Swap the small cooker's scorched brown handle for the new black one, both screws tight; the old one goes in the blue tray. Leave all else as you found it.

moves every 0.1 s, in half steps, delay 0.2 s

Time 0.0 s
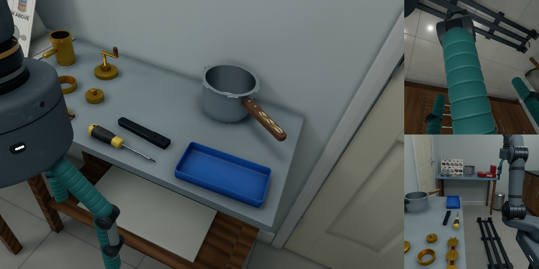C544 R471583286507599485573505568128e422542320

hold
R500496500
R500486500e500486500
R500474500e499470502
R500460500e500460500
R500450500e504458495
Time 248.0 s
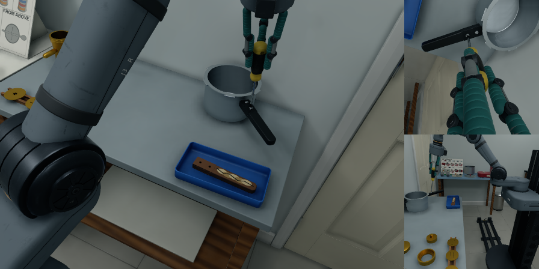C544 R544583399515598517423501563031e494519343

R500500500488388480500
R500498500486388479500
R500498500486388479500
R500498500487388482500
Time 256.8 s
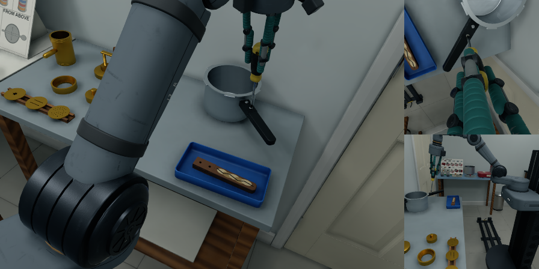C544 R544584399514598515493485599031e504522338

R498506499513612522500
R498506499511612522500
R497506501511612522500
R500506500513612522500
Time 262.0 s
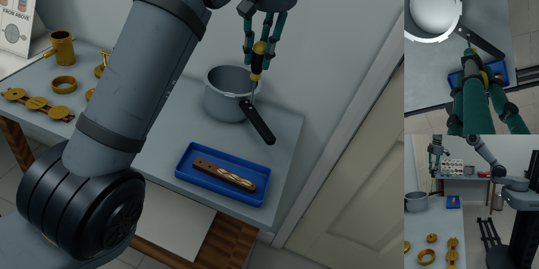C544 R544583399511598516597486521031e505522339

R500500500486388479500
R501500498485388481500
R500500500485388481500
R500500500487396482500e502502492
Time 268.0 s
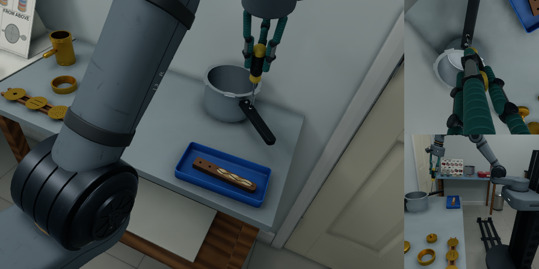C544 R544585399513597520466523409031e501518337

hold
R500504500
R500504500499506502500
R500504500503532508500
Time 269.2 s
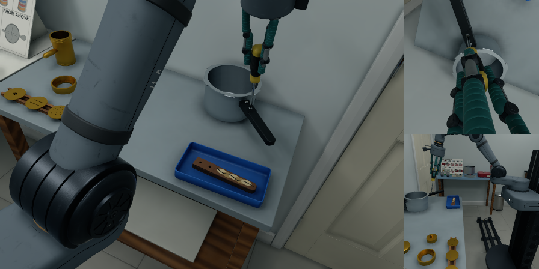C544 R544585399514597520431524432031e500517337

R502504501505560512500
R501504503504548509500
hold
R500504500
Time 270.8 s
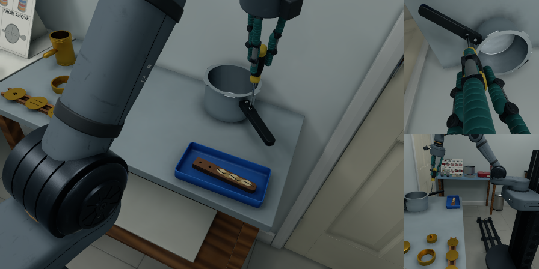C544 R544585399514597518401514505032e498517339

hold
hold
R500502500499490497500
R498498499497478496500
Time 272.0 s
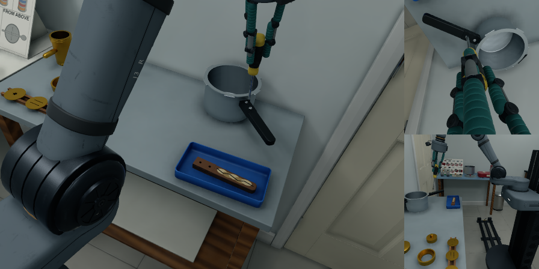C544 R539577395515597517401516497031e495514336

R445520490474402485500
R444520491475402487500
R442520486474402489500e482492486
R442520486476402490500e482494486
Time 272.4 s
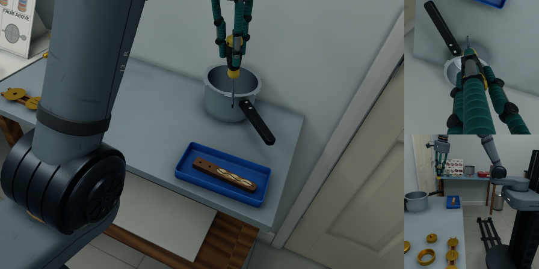C544 R527579392517598511429520433031e487510333

R445520485475402492500
R444520487474402493500
R442520486471400494500
R445520485473402495500
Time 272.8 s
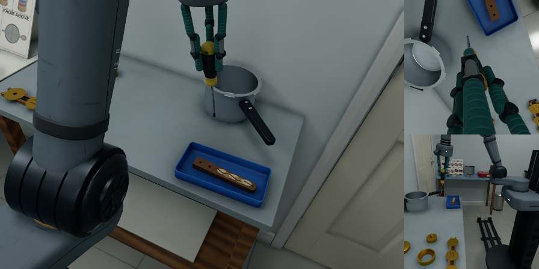C544 R515583390519598506495507400031e482508330

R445520485472402497500
R446520483471402499500
R444522482470402501500
R446522483470402501500
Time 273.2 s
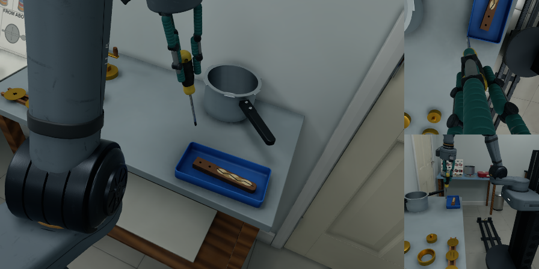C544 R503587387520598500564487424031e478507329

R447520484471402503500
R447522484470402505500
R448528482470404507500
R452534484470408505500
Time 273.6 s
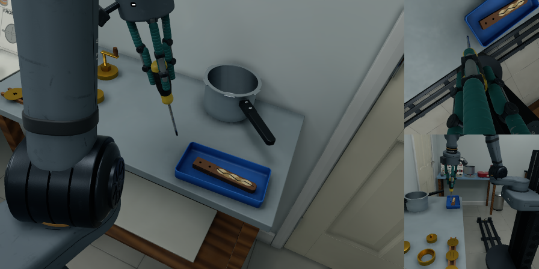C544 R491592383522597494597478491031e473507330

R463544488477428506500
R477552493484454505500
R488548496494478504500
R496538500499492502500
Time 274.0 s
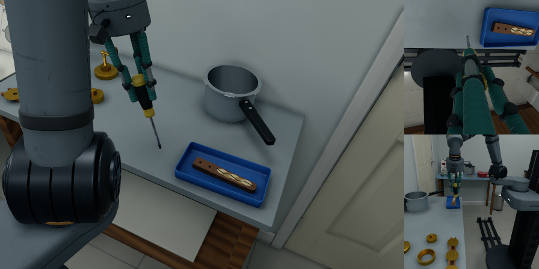C544 R482600381523597489585486551031e469509333

R495526502501500503500
R491516504502500505508
R482510509504500509500
R473508513506500510500
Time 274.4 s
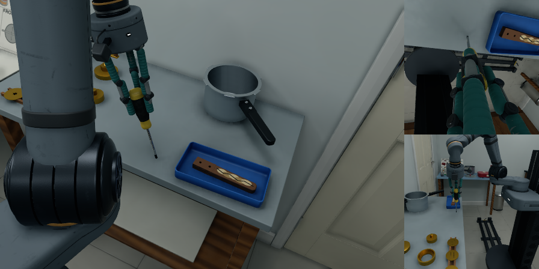C544 R480608381522597489582488556031e469510337

R465512516507500513500
R460518517506500514506
R459524519504500513500
R453530521
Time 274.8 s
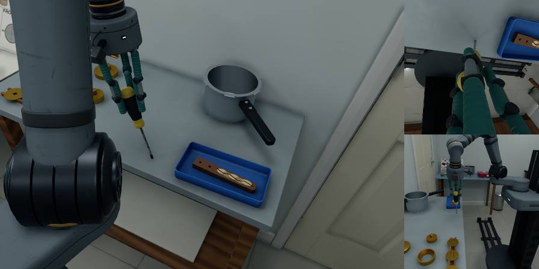C544 R476610383517598492582490556033e468511337

R453538521500502500500
R453548521494502490490
R456558520487500478490
R457564518482500469500
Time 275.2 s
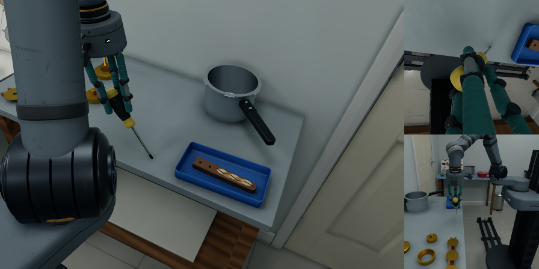C544 R466615388518598492582489556037e463513342

R462566517482502461500
R466568514481502459500
R473566513483500462500
R483562511486498466500
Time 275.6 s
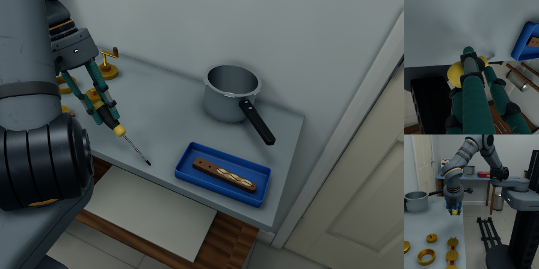C544 R457628392544587477577476559036e444527361

R495550504492498476500
R507538499496500487500
R510526498502500496500
R506518501
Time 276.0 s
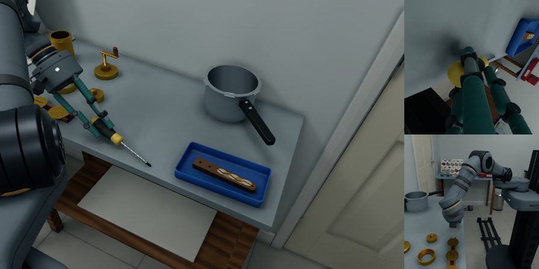C544 R454639393565569468569465563036e425550374

R501512503
hold
hold
hold
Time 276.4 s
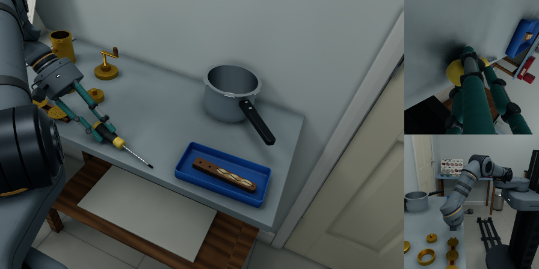C544 R455642393567567468568463563037e423554375

R502502501504502506510
R502502501502502505507
R504500502
R501498503503500504511
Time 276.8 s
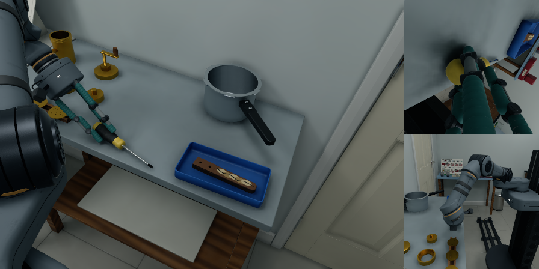C544 R455642393566568468569464563040e424553375

R499498502
R500496500
hold
R498496499
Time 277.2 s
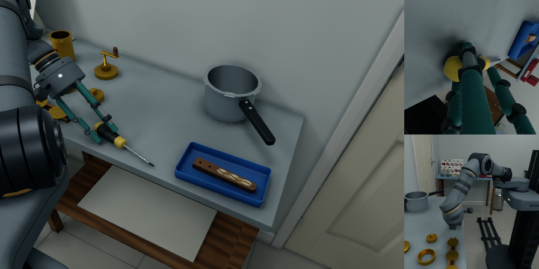C544 R455642393564570468569464563053e425552375

R495484502
R491468504
R487454507
R486442506500500500536
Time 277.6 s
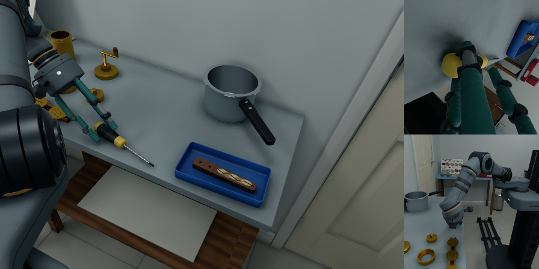C544 R455639393564570469569464563054e425551374

R487432504505496503500
R488422501512494508500
R492414494520488515500e536408435
R497410492525484517500
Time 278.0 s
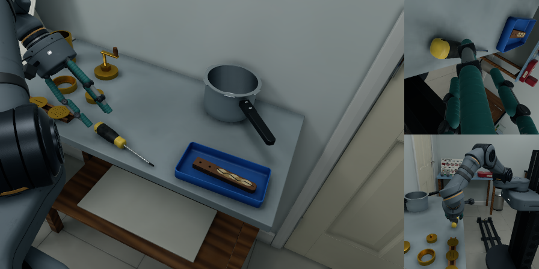C544 R452626395563572472569464563063e425543371

R499408488528482519500
R498410490528484519500
R498426490524486515500
R499444493517490511500
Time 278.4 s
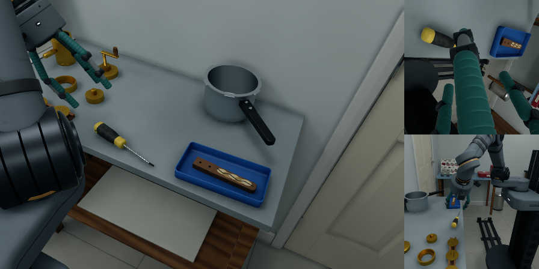C544 R451606393555584496566460564090e434521353

R499470497509496505500
hold
R499502502498500499500
hold
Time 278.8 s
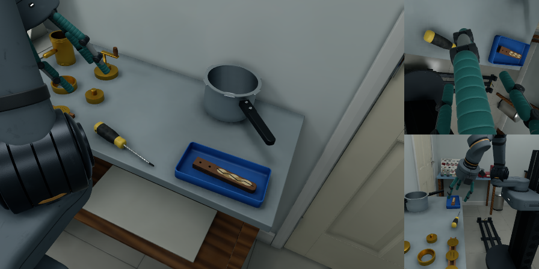C544 R451596391549587509565457563090e443511338

hold
hold
hold
hold
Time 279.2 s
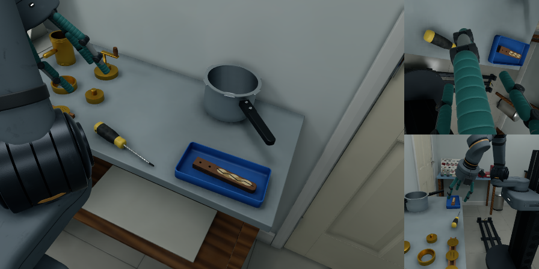C544 R450596392549587509564457563090e443511339

hold
hold
hold
hold
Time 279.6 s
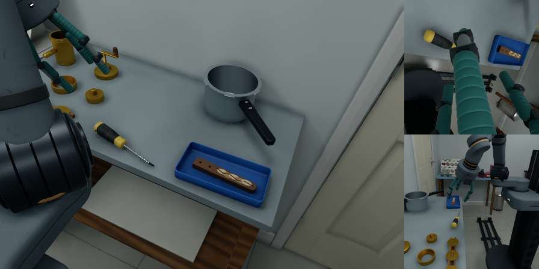C544 R450596392549587508564457563090e443511339

hold
hold
hold
hold
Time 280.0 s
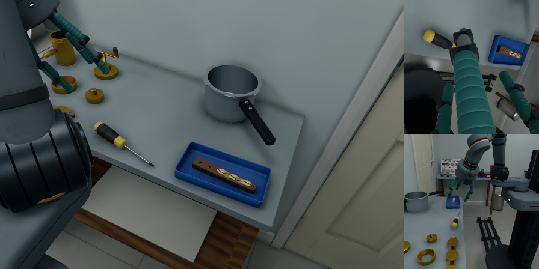C544 R450596392549587508564457563090e443511339

done
